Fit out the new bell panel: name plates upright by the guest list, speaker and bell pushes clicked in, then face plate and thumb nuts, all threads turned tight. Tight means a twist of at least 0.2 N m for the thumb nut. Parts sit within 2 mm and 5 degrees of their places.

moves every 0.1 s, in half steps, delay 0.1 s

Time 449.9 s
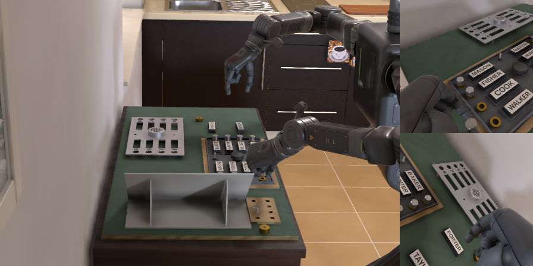C522 R533664763499600500411499454035t515512625i515581626m506544574r490540566l479539559e612618828 L543682649517587547594499467004t515466625i516440626m507456564r490459557l478459551e612626558

L459524552502544500500e418526539
L485522519502522500500t501487496r500499499e467520520
L500516504e492516508
Le500508502
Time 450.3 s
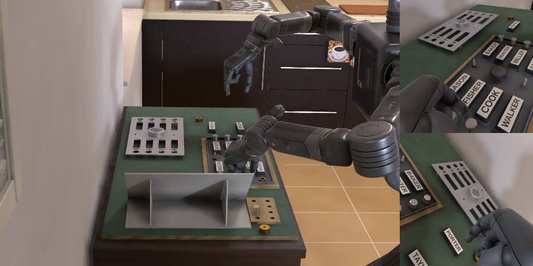C522 R533664764500600500411499454035t515512625i515581626m506544574r490540566l479539559e612618828 L536686658530586541582499442004t515466625i516440626m507455563r490458556l478458551e593631566

hold
hold
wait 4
L502498498
hold
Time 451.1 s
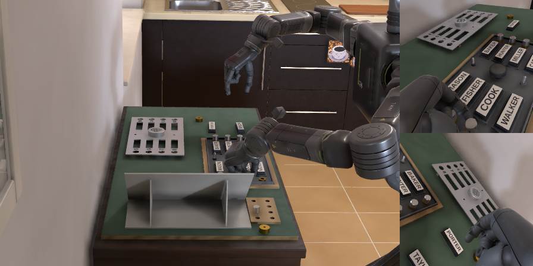C522 R533664763499600500411499454035t515512625i515581626m506544574r490540566l479539559e612618828 L536687658529586541582500442004t515466625i516440626m507455563r490458556l478458551e593632566

L500498498
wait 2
L500500498502500502500
L498502496506500504500
L498506496508500506500
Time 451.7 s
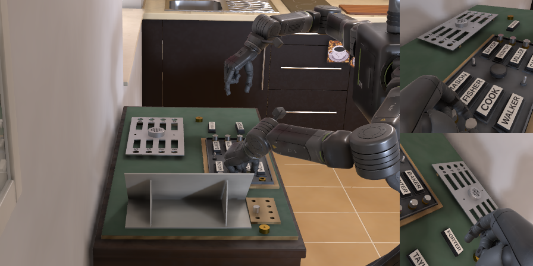C522 R533664764499600500411499454035t515512625i515581626m506544574r490540566l479539559e612618828 L536687658528586542582501442004t515466625i516440626m507455563r490458556l478458551e593632566

L500508498
L500508498
L500508498
L500506500
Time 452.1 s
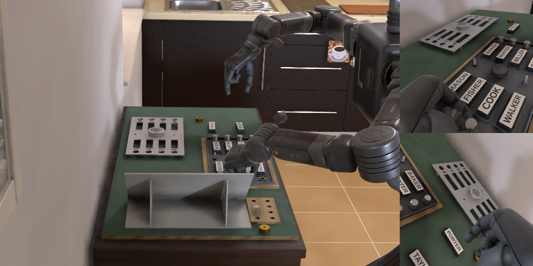C522 R533664763499600500411499454035t515512625i515581626m506544574r490540566l479539559e612618828 L536689657527586544582504442004t515466625i516440626m507455563r490458556l478458551e595634566

hold
L500500500
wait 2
Lt501494498i501507498
Lt499500500i500501500
